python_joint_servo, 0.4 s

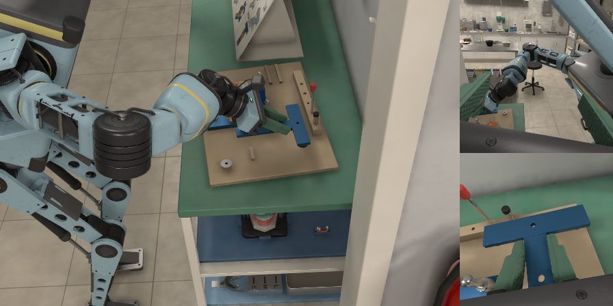R joints 128 47 -116 117 31 -57 -90, 606 -200 88, 79 8 -61, 10 -99 0, 27. L joints 86 38 -1 111 -47 82 -26, 371 193 449, -14 -99 -7, -97 15 -18, 110. Torso joints 409. Camera 514 -1193 990, -3 71 -70, 100 -3 -6
right.servo_j([2.228, 0.814, -2.027, 2.042, 0.547, -0.996, -1.564])
right.gripper.move(0.027)
left.servo_j([1.506, 0.656, -0.021, 1.942, -0.829, 1.435, -0.450])
left.gripper.move(0.110)
torso.move(0.409)

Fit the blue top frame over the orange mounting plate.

right.servo_j([2.320, 0.711, -1.944, 2.149, 0.689, -1.184, -1.522])
right.gripper.move(0.000)
left.servo_j([1.509, 0.656, -0.021, 1.941, -0.828, 1.436, -0.449])
